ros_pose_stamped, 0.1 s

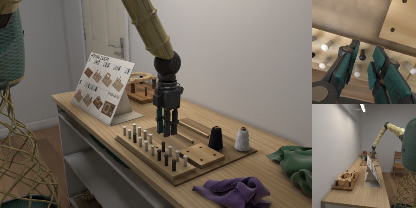R 475 -714 107, 0 0 -100, -3 -100 0, 26. Base. Camera -97 -1460 521, 55 77 -33, 81 -58 -1
pose: {position: {x: 0.4752, y: -0.7140, z: 0.1067}, orientation: {x: -1.000, y: 0.013, z: 0.001, w: 0.002}}
gripper: {position: 0.0260}
base: {forward: 0.0000, left: 0.0000, turn_left: 0.000}

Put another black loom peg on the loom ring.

pose: {position: {x: 0.4741, y: -0.7158, z: 0.0956}, orientation: {x: -1.000, y: 0.013, z: 0.001, w: 0.001}}
base: {forward: 0.0000, left: 0.0001, turn_left: 0.000}
